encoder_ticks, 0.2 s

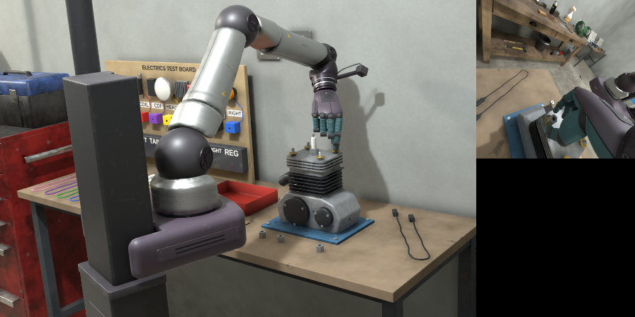R joints -29 49 -14 61 -12 101 143, 557 124 1021, 0 0 -100, -56 -83 1, 16, tips 15 25 124, 15 69 125, 7 43 74, -10 40 66, -21 39 59. Torso joints 696. Base. Camera -523 -1169 1451, 50 82 -26, 84 -54 -7
1713,2604,1891,2742,1913,3195,3671,16,15,25,124,15,69,125,7,43,74,-10,40,66,-21,39,59,696,0,0,2048

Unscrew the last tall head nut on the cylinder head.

1713,2605,1890,2743,1918,3195,3680,16,15,25,124,15,69,125,7,43,74,-10,40,66,-20,39,59,696,0,0,2048
